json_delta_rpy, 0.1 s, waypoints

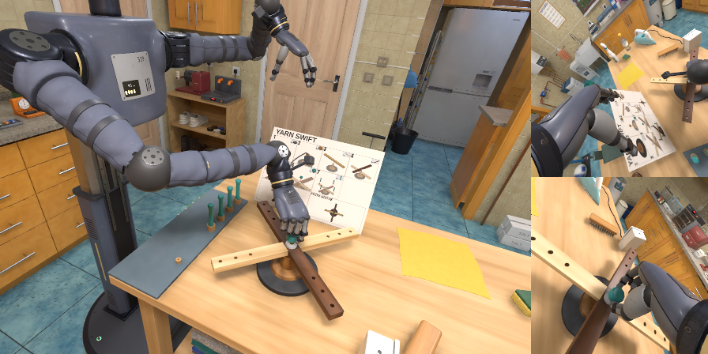R 626 -16 139, 1 1 -100, 79 -62 0, 16, tips 14 26 124, 16 68 125, 7 45 63, -10 41 57, -22 42 51. L 477 264 478, 0 0 -100, -100 0 0, 96, tips 15 12 123, 21 -106 124, 4 -106 125, -13 -107 122, -28 -104 102. Base. Camera 752 -606 648, -31 81 -50, 91 40 8

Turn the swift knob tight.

{"right": {"position": {"x": -0.4, "y": -0.5, "z": 0.1}, "rotation": {"roll": -0.3, "pitch": 0.5, "yaw": 22.0}, "grip": 0.22, "thumb": {"thumb_x": 1.2, "thumb_y": -4.5, "thumb_z": 0.3}, "index": {"index_x": 0.8, "index_y": 4.1, "index_z": 0.4}, "middle": {"middle_x": 0.0, "middle_y": 0.0, "middle_z": 1.1}, "ring": {"ring_x": -0.2, "ring_y": -0.5, "ring_z": 0.6}, "little": {"little_x": 0.5, "little_y": -0.6, "little_z": -0.1}}, "left": {"position": {"x": 0.1, "y": -1.3, "z": 0.4}}}
